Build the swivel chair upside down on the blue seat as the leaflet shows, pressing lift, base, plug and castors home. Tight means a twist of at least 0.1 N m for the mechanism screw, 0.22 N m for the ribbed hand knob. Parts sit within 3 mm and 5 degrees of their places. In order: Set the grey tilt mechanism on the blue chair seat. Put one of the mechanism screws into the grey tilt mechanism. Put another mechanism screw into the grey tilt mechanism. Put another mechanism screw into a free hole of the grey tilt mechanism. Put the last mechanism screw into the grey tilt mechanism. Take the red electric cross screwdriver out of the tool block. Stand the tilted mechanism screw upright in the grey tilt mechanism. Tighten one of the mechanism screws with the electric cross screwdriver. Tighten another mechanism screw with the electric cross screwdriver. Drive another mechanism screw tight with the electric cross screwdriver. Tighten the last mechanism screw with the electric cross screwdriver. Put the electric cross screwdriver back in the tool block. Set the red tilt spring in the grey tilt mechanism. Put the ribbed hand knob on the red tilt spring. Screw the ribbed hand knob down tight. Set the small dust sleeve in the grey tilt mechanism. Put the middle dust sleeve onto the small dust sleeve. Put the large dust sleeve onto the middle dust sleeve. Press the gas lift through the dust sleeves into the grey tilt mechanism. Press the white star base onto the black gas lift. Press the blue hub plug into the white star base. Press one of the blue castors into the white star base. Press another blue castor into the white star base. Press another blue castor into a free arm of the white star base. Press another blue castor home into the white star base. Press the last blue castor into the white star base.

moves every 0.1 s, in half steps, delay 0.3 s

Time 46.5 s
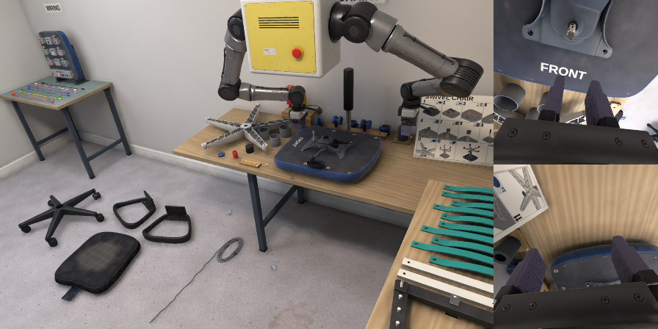C531 R650702621500600499446499416090e659619549 L528714671501600501450501414031e450646685

L421550509
L448536507
L474520505
hold
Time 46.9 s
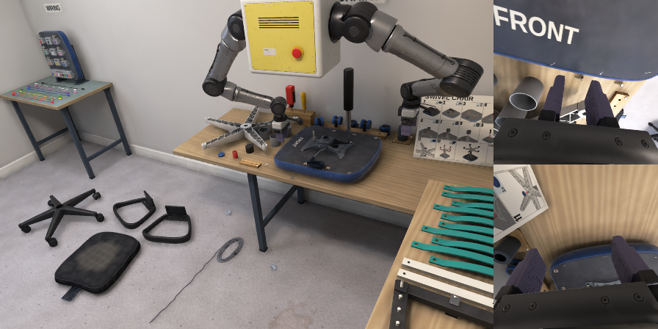C531 R650702621500600499446499416090e659619549 L509725673500600501450501414031e437639683

hold
hold
L494492487499486497493
L489484474500472496500
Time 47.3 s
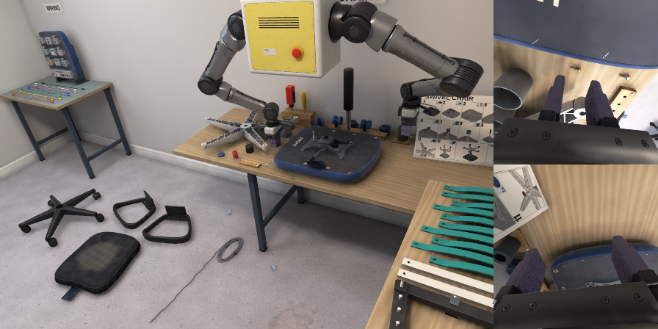C531 R650702621500600499446499416090e659619549 L504729674500600501450501414031e436638683

L483480463500460494500
L481480460502450494493
L481484462504446495500
L481490467504446495497e473494461
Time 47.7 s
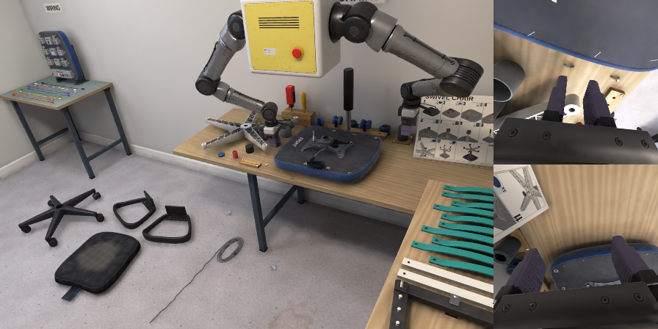C531 R650702621500600499446499416090e659619549 L501726669503600501467502406024e431637679

L480494470502446494500
L476498473502446494500
L473502470501448496500
L473506470501448496500
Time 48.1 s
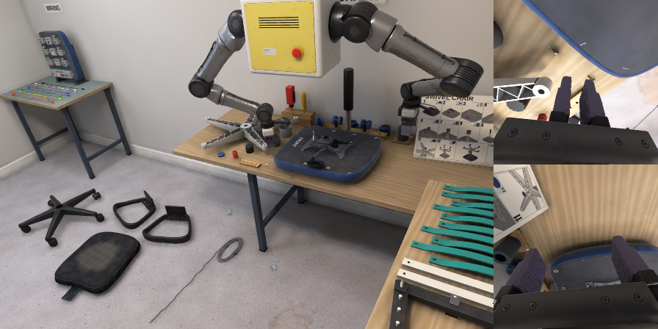C531 R650702621500600499446499416090e659619549 L497723662506600505508504400015e425636670

L475510471500446496500
L477512471498446495500
L477514471495448496500
L481516473494448498500
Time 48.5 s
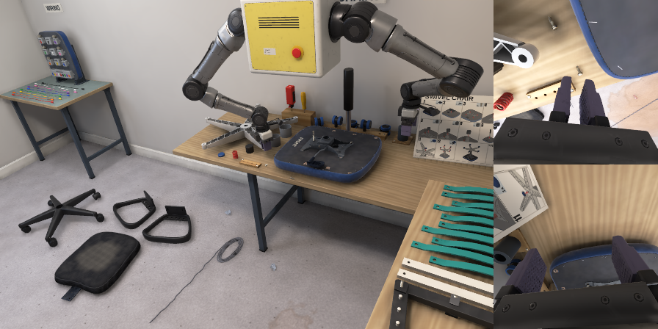C531 R650702621500600499446499416090e658619549 L491724655506600508547504412015e420635659

L483516478496458500500
L490512483495472502500
L495506491497484501500
L499502497
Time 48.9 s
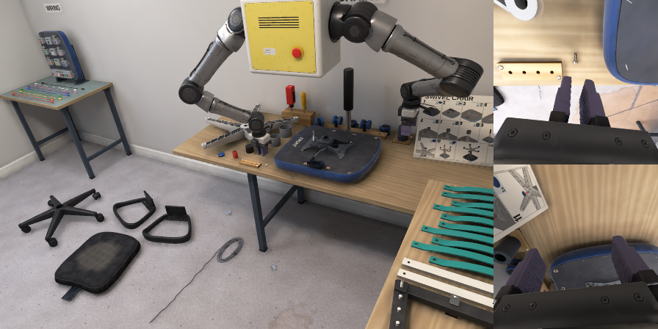C531 R650702621500600499446499416090e659619549 L487728649505600506576500435015e418635648

hold
hold
L501520503500494500500
L505540504500486500500
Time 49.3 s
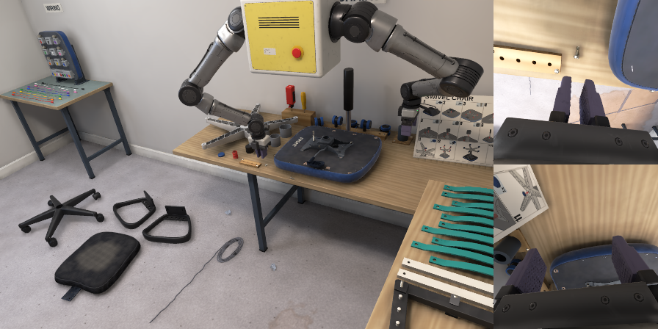C531 R650702621500600499446499416090e658619549 L486729648504600506581500441015e418635646

L506554502500486500500e526528489
L506558502500490500500
L503552503500494500500
L499542502
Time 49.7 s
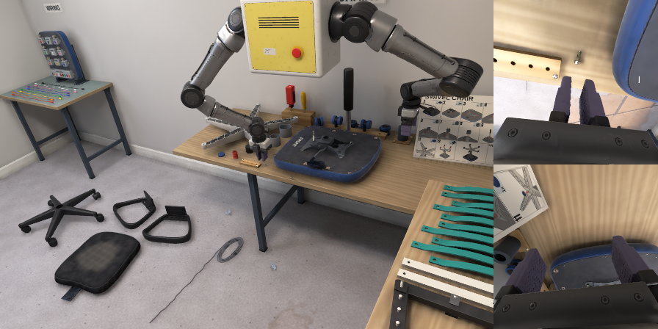C531 R650702621500600499446499416090e659619549 L487736648504600506585500447015e421639644

L498526499
L500514500
hold
L500502500500500500494
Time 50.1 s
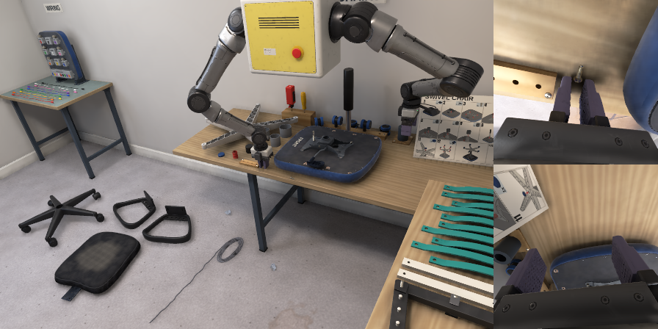C531 R650702621500600499446499416090e659619549 L487746649504600506586500449015e426643642

hold
hold
L502502501500500500495
hold
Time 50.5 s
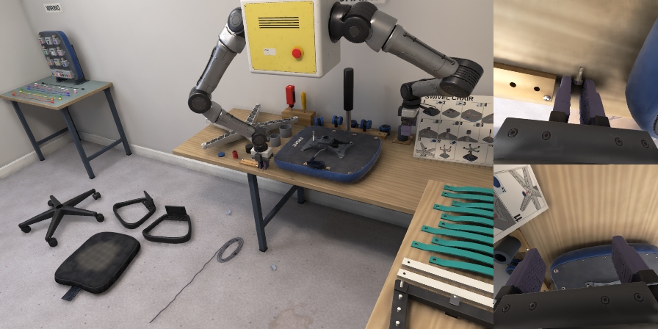C531 R650702621500600499446499416090e659619549 L487746649503600506586500449013e426643642

L503502499
L503502499501500498497
hold
L503502499500500500497
hold
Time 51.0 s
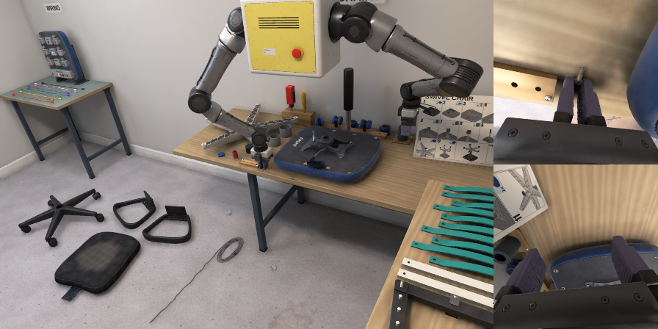C531 R650702621500600499446499416090e659619549 L487746649503600506586500449009e426643642

hold
L503486499
L503468499500502500500
L506444502504512501500
L512424507509524504500
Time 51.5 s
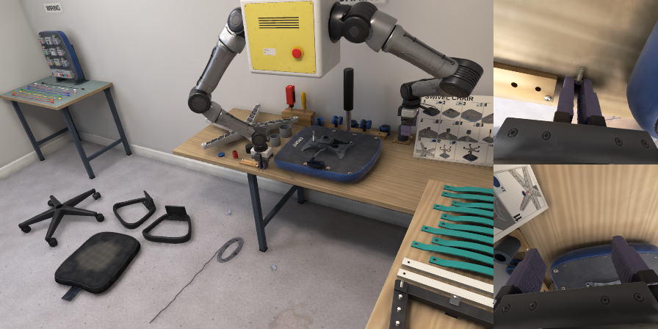C531 R650702621500600499446499416090e659620549 L487746649503600506586500449009e426643642

L524418510516540504500
L534422507519552506500
L540432507523556507500e501498529
L543444506523558507500
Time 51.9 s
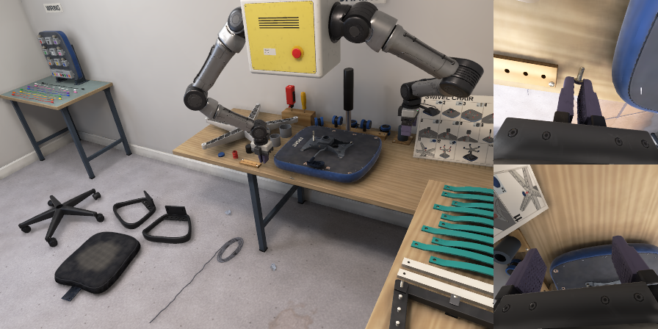C531 R650702621500600499446499416090e659619549 L489732650503599510579504439009e421638645

L543456506524558505500
L542462504524556505500
L539470500526554506500
L539476500526556506500
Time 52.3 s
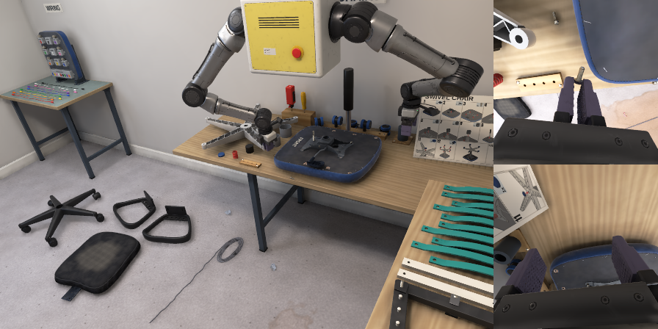C531 R650702621500600499446499416090e659619549 L499717651507596527541522411009e422639651

L539482500525556508500
L536484501525554508500
L533486498526552506500
L531488497527552507500e516508524
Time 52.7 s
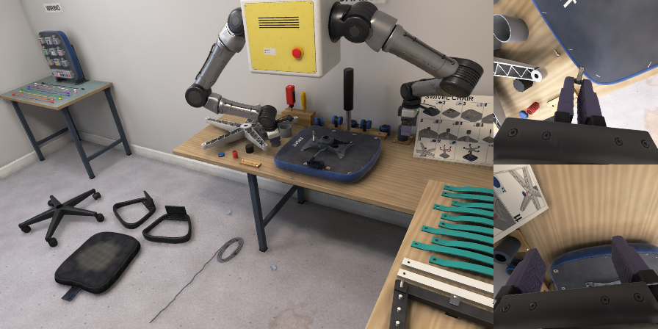C531 R650702621500600499446499416090e659619549 L507711652516590540500541409009e426642654

L529492499527554507500e516508526
L528492500527554509500e512504524
L524492499529552509500e512502524
L523494496529552507500
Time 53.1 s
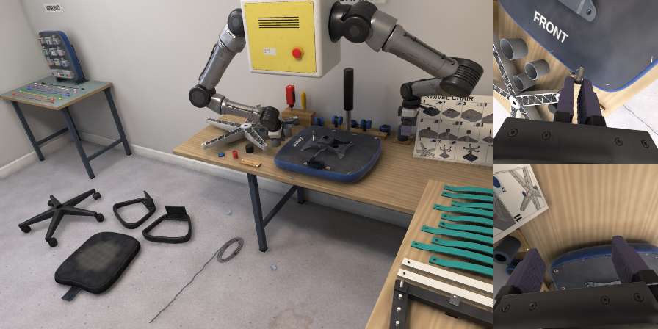C531 R650702621500600499446499416090e659619549 L514709651528583548467555423009e429644658

L522496498529552507500
L520496497529552507500
L520496497530552506500
L520498499532550506500
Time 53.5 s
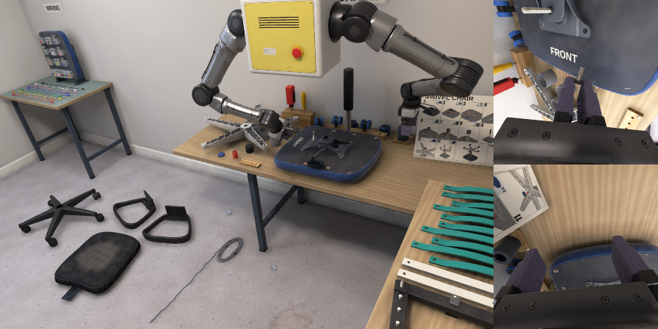C531 R650702621500600499446499416090e659619549 L520707651545573551436566462009e432644663

L518500499532550506500
L519500497533550504500
L518502499535548505500e513498531
L518504499535548503500
